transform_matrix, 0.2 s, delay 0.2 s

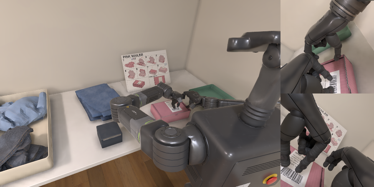R 541 -158 111, 49 7 -87, 86 11 49, 49, tips 14 11 124, 24 75 126, 6 75 125, -10 40 66, -21 39 59. L 518 -84 104, 7 -16 -98, -42 89 -17, 4, tips 12 -32 124, 19 -59 128, 6 -44 72, -10 -41 63, -22 -40 57. Base. Camera -246 400 791, 79 -24 -57, -26 -96 5
right matrix: -0.127 0.862 0.490 0.541 0.992 0.109 0.066 -0.158 0.003 0.495 -0.869 0.111; gripper: 0.049; thumb: 0.014 0.011 0.124; index: 0.024 0.075 0.126; middle: 0.006 0.075 0.125; ring: -0.010 0.040 0.066; little: -0.021 0.039 0.059
left matrix: -0.902 -0.425 0.075 0.518 -0.431 0.888 -0.158 -0.084 0.000 -0.175 -0.985 0.104; gripper: 0.004; thumb: 0.012 -0.032 0.124; index: 0.019 -0.059 0.128; middle: 0.006 -0.044 0.072; ring: -0.010 -0.041 0.063; little: -0.022 -0.040 0.057
base: 0.000 0.000 0.000

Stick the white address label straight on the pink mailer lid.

right matrix: -0.405 0.795 0.452 0.532 0.914 0.353 0.198 -0.204 -0.002 0.494 -0.869 0.159; gripper: 0.051; thumb: 0.015 0.014 0.124; index: 0.024 0.079 0.125; middle: 0.006 0.079 0.125
left matrix: -0.859 -0.499 0.114 0.521 -0.512 0.839 -0.186 0.003 -0.003 -0.218 -0.976 0.144; gripper: 0.034; thumb: 0.014 -0.014 0.124; index: 0.016 -0.080 0.126; middle: 0.006 -0.044 0.075; ring: -0.010 -0.040 0.066; little: -0.021 -0.039 0.060
